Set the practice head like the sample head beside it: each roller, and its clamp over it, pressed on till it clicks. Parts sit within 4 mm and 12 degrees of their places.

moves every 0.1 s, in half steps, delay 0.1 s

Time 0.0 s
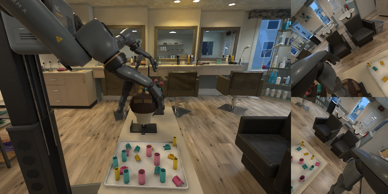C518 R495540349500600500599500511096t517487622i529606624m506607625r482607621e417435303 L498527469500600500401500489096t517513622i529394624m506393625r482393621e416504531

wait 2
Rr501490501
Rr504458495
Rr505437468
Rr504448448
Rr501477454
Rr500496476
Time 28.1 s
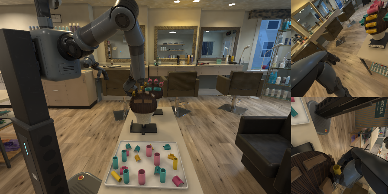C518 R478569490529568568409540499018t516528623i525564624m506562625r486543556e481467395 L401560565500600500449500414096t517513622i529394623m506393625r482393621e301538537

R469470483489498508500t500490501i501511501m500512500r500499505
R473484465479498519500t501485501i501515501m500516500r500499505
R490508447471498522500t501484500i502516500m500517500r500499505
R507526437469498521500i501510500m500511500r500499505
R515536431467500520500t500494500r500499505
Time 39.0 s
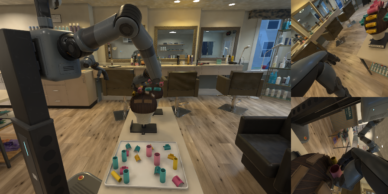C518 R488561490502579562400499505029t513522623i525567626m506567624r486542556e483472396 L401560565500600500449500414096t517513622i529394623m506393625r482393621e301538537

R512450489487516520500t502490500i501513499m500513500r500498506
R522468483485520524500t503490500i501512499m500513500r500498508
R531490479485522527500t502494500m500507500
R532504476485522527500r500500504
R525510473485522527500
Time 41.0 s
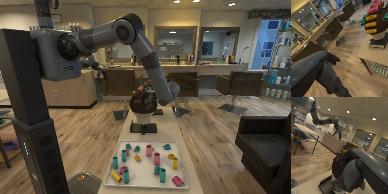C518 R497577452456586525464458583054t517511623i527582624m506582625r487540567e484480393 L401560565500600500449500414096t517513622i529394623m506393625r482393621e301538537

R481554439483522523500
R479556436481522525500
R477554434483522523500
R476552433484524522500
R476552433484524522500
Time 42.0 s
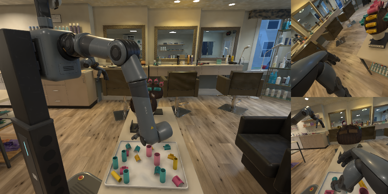C518 R484608413430566527524486596054t517511623i527582624m506582625r487540567e478505384 L401560565500600500449500414096t517513622i529394623m506393625r482393621e301538537

R476558445486522518500
R476554463490516513500
R479542483493508508500
R488524494495504504500
hold
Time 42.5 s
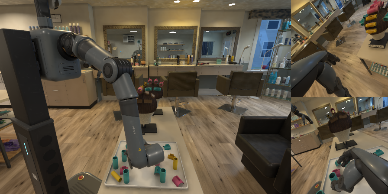C518 R478621403426559532539500592054t517511623i527582624m506582625r487540567e472518382 L401560565500600500449500414096t517513622i529394623m506393625r482393621e301538537

hold
hold
R486516508t500504500i500497500m500497500
R474534515t500506500i500495500m500495500
R474538515i500495500m500495500
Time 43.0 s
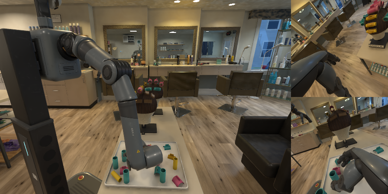C518 R477623403426559532540500592053t517512623i527582624m506581625r487540567e472519382 L401560565500600500449500414096t517513622i529394623m506393625r482393621e301538537

R480532510t500504500i500495500m500495500
R488522507t500504500i500495500m500495500
R492512503i500495500m500495500
R497506500t500503500i500495500m500495500
Rt500503500i500496500m500495500
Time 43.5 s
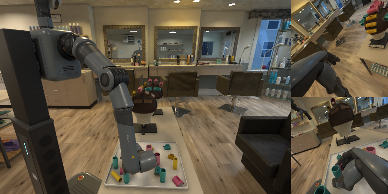C518 R472630406426559532540500592038t517519623i526574624m506573625r487540567e469525383 L401560565500600500449500414096t517513622i529394623m506393625r482393621e301538537

Rt500503500i500496500m500495500
Rt500503500i500496500m500495500
Rt500503500i500496500m500495500
Rt500503500i500496500m500495500
Rt500504500i500496500m500495500
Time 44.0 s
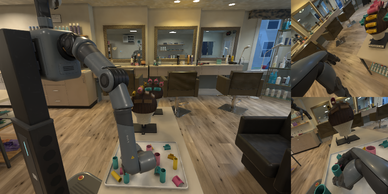C518 R472631406426559532540500592026t517523623i525567624m506565625r487540567e469526383 L401560565500600500449500414096t517513622i529394623m506393625r482393621e301538537

R500496500t500504500i500496500m500495500
R500478500t500499500i500495500m500499500e516474498
R500460500502500499500t500507499i500497499m500497498e522452493
R498454501506506491500t502523493i499490496m500490495r500500498e518446484
R494456502511512484500t504537486i499485494m500484492r500500497
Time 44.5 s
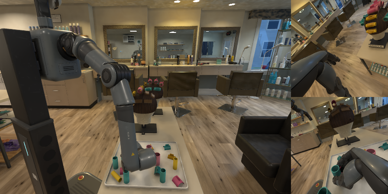C518 R472626406426559532539500592021t517524624i525563625m506561625r487540567e472520383 L401560565500600500449500414096t517513622i529394623m506393625r482393621e301538537

R492460506513514477500t505539483i498481493m500482491
R492464509515516473500i498480492m500480490r500500497
R490468513517518472500i498479492r500500497
R491470517514518472500m500479489
R490474523514518472500r500500497
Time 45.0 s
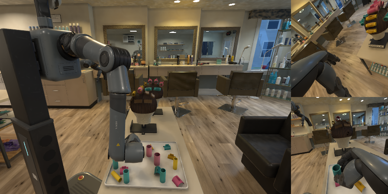C518 R471616408446568549550479584017t515529623i525563625m506561625r487540562e472506377 L400560565500600500449500414096t517513622i529394623m506393625r482393621e301538537

R488476527514518472500
R487478530513518470500
R490480533513518470500t507537484r500501498
R490484536511516472500
R492486539510516470500
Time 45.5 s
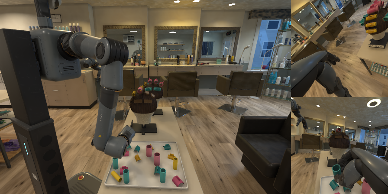C518 R469609418479572566553452570017t515528623i525563625m506561625r487541558e470501374 L400560565500600500449500414096t517513622i529394623m506393625r482393621e301538537

R493488540510518470500t508537483r500501499
R494488542508518471500
R497488545507518470500
R498488547507518470500
R501486547506518468500
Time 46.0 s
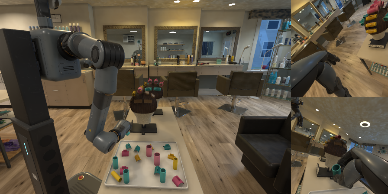C518 R468605430511568572547432556017t517528623i525563625m506560625r487542557e466505371 L401560565500600500449500414096t517513622i529394623m506393625r482393621e301538537

R504484548504518469500e490522497
R506480548504518469500
R506478548504518469500
R507474545504518469500
R508468547504518469500
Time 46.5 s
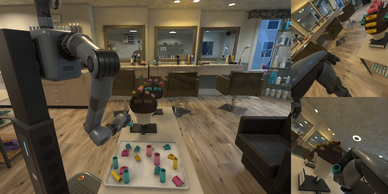C518 R470600442540558571535419547017t517528623i525563625m506560625r487542557e464511370 L401560565500600500449500414096t517513622i529394623m506393625r482393621e301538537

R510464546504518469500
R510462543504518469500
R512460542503518470500
R512460542503520470500
R512458542504520469500
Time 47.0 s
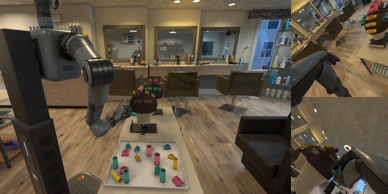C518 R474589455569538562516409538017t517528623i525563625m506560625r487542557e458519370 L401560565500600500449500414096t517513622i529394623m506393625r482393621e301538537

R510458540505520471500e488536511
R512460542507522472500e488542517
R513466543508522474500
R516480543505516481500
R513490540503510488500
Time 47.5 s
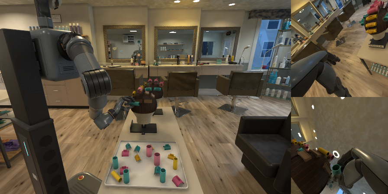C518 R478577466587514548498405531017t517528623i525563625m506560625r487542557e454531374 L401560565500600500449500414096t517513622i529394623m506393625r482393621e301538537

R508496524501506494500
R503498508
hold
R499500498
hold
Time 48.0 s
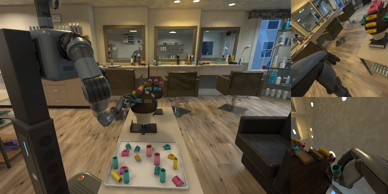C518 R480576470589510544496405531017t517528623i525563625m506560625r487542557e454533376 L401560565500600500449500414096t517513622i529394623m506393625r482393621e301538537

hold
R502504503498500491500
R503506508496498485500
R504506509497498490500
R506506511
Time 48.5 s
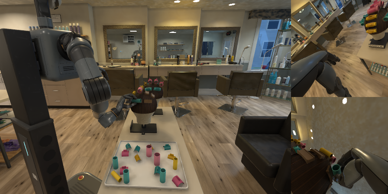C518 R480577471589505545489406532017t517528623i525563625m506560625r487542557e454535377 L400560565500600500449500414096t517513622i529394623m506393625r482393621e301538537

R505506514
R505508516498500501500
R505506514
R507508515
R509508521
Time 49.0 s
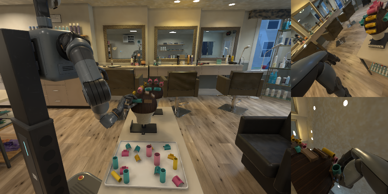C518 R481578473590504544488406532017t517529623i525564625m506561625r487542557e453537379 L400560564500600500448500414096t517513622i529394623m506393625r482393621e301538537

R509510526t505537483m500480489r500501499
R511510524497496502500 L503504508
hold
R507506515 L503506510
R504502505498498501500e509492498
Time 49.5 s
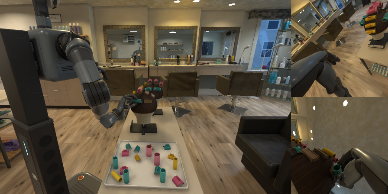C518 R481578473590504544489406532017t515529623i525564625m506561625r486543556e453537379 L400560564500600500448500414096t517513622i529394623m506393625r482393621e301538537

R500498500
R499498496 L504502505
R499498496
R500498497499502498500 L502498499
hold
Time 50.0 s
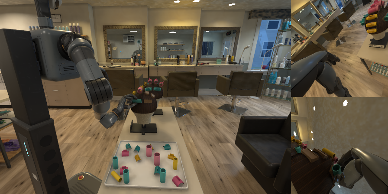C518 R481578473589505545489406532017t515529623i525564625m506561625r486543556e454536378 L400560565500600500449500414096t517513622i529394623m506393625r482393621e301538537

R500498497500500500500 L502500499
hold
Rt504529489i499484494m500485493
R500500500t501510498i500494499m500495498
Rt500499500i500501500m500501500
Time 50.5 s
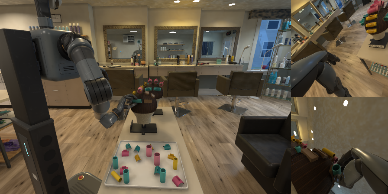C518 R481578473589505545489406533017t516529623i525564625m506561625r486543556e454536378 L401560565500600500449500414096t517513622i529394623m506393625r482393621e301538537

Rt500499500i500501500 L499500498
R500498497t500499500i500501500m500502500
R492490483t500498500i500502500m500503500 L498500501
R485482464501500502500t500495500i500505500m500507500r500499502
R481486449506498511500t500490500i501510499m500512500r500499505
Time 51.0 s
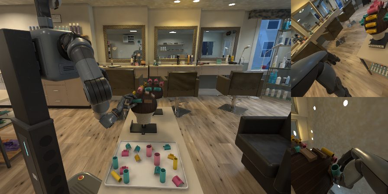C518 R480577471589505544489406533022t516526623i525566625m506563625r486543556e454535377 L401560565500600500449500414096t517513622i529394623m506393625r482393621e301538537

R482498443511496522500t500487500i501514499m500516499r500499505
R486518448513494527500t501490500m500513499r500499505
R490534454513492530500m500508500r500499505
R494540456513492533500r500499504e502486493
R496544455513492533500r500499503e506486495
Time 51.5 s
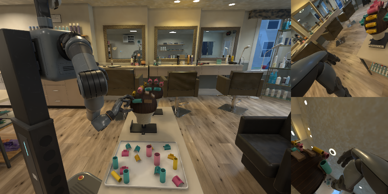C518 R476581456584521551510403523053t517512623i527581624m506582624r487541564e453526370 L401560565500600500449500414096t517513622i529394623m506393625r482393621e301538537

R494544452513492533500
R494544446511492534500
R495544441510492533500
R496546435511494534500
R495544431511494534500
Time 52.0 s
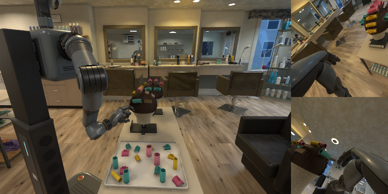C518 R474594441569540560540409514054t517512623i527582624m506582625r487540566e453521368 L401560565500600500449500414096t517513622i529394623m506393625r482393621e301538537

R495542424511494534500
R496540415513496533500
R496538410513498533500
R496534405511498534500e501486494
R495532401512500536500e502486496
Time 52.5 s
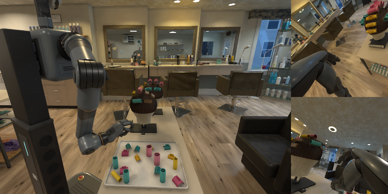C518 R473605421553551568564424508054t517512623i527582624m506582625r487540566e453518365 L401560565500600500449500414096t517513622i529394623m506393625r482393621e301538537

R499526400514502535500
R499522400513502533500
R500518402514502535500
R503514405514502535500
R505512411513504533500
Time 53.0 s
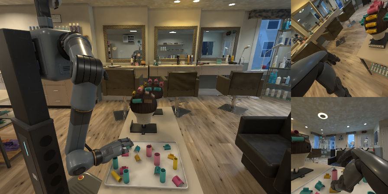C518 R472613391533557575587451499054t517512623i527582624m506582625r487540566e451514363 L401560565500600500449500414096t517513622i529394623m506393625r482393621e301537537

R507510417514504532500
R507508424515504533500
R507508430514506535500
R510512437514506535500
R511518449516506531500
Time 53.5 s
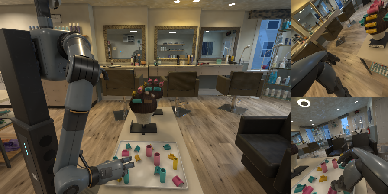C518 R474615371519555582597479492054t517512623i527582624m506582625r487540566e449515363 L401560565500600500449500414096t517513622i529394623m506393625r482393621e301537537

R509530473513506523500
R508536494507506515500
R504522502502504509500
R502506503
hold
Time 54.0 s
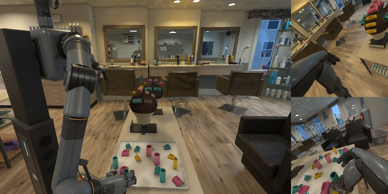C518 R476622365512550586599500486054t517512623i527582624m506582625r487540566e446522364 L401560565500600500449500414096t517513622i529394623m506393625r482393621e301537537

R500500500
R500504503t500504500i500497500m500497500
R504518515t500506500i499495500m500495500e504516509
R506532528m500495500
R506538531t500504500i500495500m500495500 L500500500
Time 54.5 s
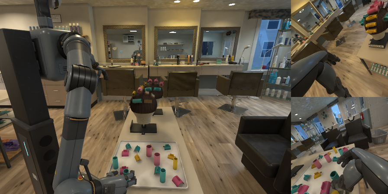C518 R476623366512550586599500486049t517514623i526579624m506580625r487540566e446524365 L401560565500600500449500414096t517513622i529394623m506393625r482393621e301537537

R503534523t500503500i500496500m500495500
R501522514t500503500i500496500m500495500
R500512507t500503500i500496500m500495500
Rt500503500i500496500m500495500
R500502500t500503500i500496500m500495500
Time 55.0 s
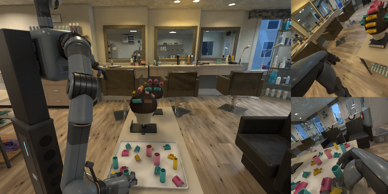C518 R477631371512550586599500486036t517520623i526573624m506572625r487540566e444530368 L401560565500600500449500414096t517513622i529394623m506393625r482393621e301538537

Rt500503500i500496500m500495500
Rt500504500i500496500m500495500
Ri500496500m500495500
Rt500504500i500496500m500495500
Rt500504500i500496500m500494499
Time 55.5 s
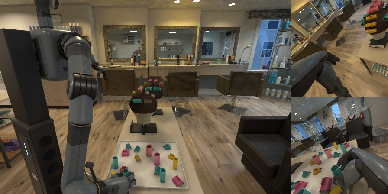C518 R477631371512550586599500486024t517524623i525566624m506564625r487540566e444530368 L401560565500600500449500414096t517513622i529394623m506393625r482393621e301538537

R500496500t500499500i500496500m500499499
R500478500t500507499i500498500m500496499
R501458502t502523493i499491497m500490495r500500498
R510438513500496493500t504537486i499485494m500483492r500500497
R521430527497492482500t505539482i498481492m500482490
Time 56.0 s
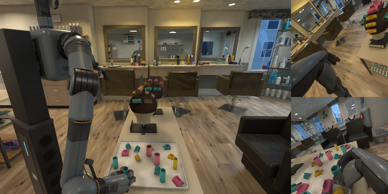C518 R477626372512550585599500486020t517526623i525564625m506561625r487540566e447524366 L401560565500600500449500414096t517513622i529394623m506393625r482393621e301538537

R532442546493488475500t505538483i498480492m500480490r500500497
R541456564494486469500r500500497e538468511
R544466574495486466500
R545472579495486466500r500500497
R543474583495486466500
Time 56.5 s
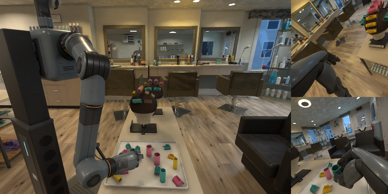C518 R488611388517552584596472498017t516528623i525563624m506561625r487540561e459511367 L401560565500600500449500414096t517513622i529394623m506393625r482393621e301538537

R541474587496488465500
R539474591496490465500r500501498
R536472590496490465500
R535468592496490465500e525498519
R532466591498490464500i498479492r500501499e522500519
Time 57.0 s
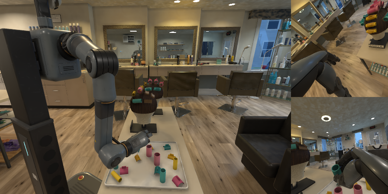C518 R498604410524549584583445509017t516528623i525563624m506561625r487541558e464510370 L401560565500600500449500414096t517513622i529394623m506393625r482393621e301538537

R528464589499490466500e522500519
R524460585499490466500e521496517
R520458583498490464500
R515456579496490465500
R510454576496490465500
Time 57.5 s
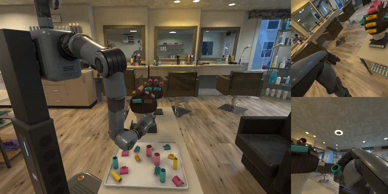C518 R506592437532541586555419518017t516528623i525563625m506561625r487542557e470508376 L401560565500600500449500414096t517513622i529394623m506393625r482393621e301538537

R505454569496490465500
R501454564495492464500
R495454562493492465500t507538483r500501499
R489456561492492466500
R485462559493492468500
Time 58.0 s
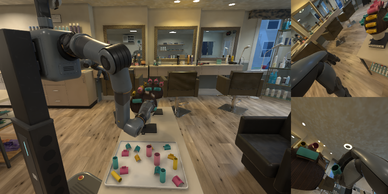C518 R506579456538534586523406526017t516528623i525563625m506561625r486543556e474504379 L401560565500600500449500414096t517513622i529394623m506393625r482393621e301538537

R483478553495496476500
R484498542497498487500
R490502523500498493500
R496502505
hold
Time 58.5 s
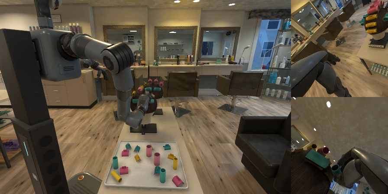C518 R502575467540530586507405530017t517528623i525563625m506561625r486543556e475505380 L401560565500600500449500414096t517513622i529394623m506393625r482393621e301538537

hold
R499502506500498497500
R498504511502496493500
R498506511502496496500
R498506511
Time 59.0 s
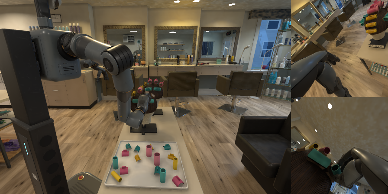C518 R502576469539528588503404529017t517528623i525563625m506561625r486543556e474508380 L401560565500600500449500414096t517513622i529394623m506393625r482393621e301538537

R495506514
R492504516
R494504515500498500500
R492504516
R490506520
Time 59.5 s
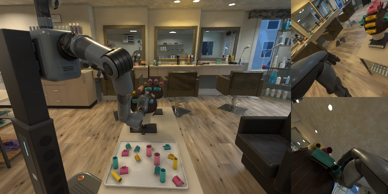C518 R502577470539527588503404529017t516528623i525563625m506561625r486543556e474510380 L401560564500600500448500414096t517513622i529394623m506393625r482393621e301538537

R489506526498496501500 L498502507
R489506526t506538483i498480492
L496504508
R494502515498498501500
R499500506 L497504510
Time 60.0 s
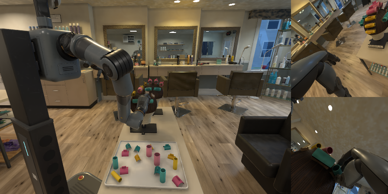C518 R501577470539528588503404529017t514529623i525563625m506562625r486543556e474510380 L401560564500600500448500414096t517513622i529394623m506393625r482393621e301538537

R502498499
R502496496499500498500
R502496496 L503500500
R502498496 L506500498
R502498496
